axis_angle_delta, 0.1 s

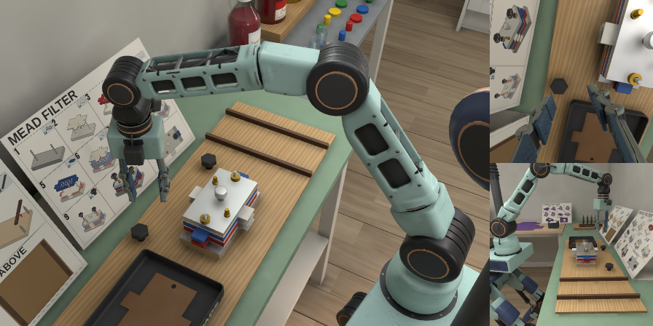R 556 205 961, -1 0 -100, -80 -61 1, 52. Base. Camera -52 665 1824, 42 -54 -73, -79 -62 1

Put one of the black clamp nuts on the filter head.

position: 1.6 2.3 -2.5; rotation: 0.00 -0.08 1.00 6.8
